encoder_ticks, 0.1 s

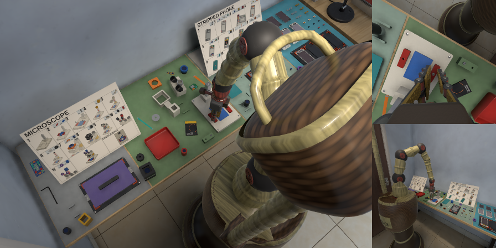R joints 32 13 43 108 1 16 127, 383 -218 852, 0 0 -100, -34 94 0, 18. Torso joints 277. Base. Camera 42 404 2092, 29 -35 -89, -73 -68 3
2412,2192,2541,3279,2058,2227,3496,18,277,0,0,2048

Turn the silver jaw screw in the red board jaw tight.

2411,2160,2533,3299,2069,2243,3345,18,277,0,0,2048
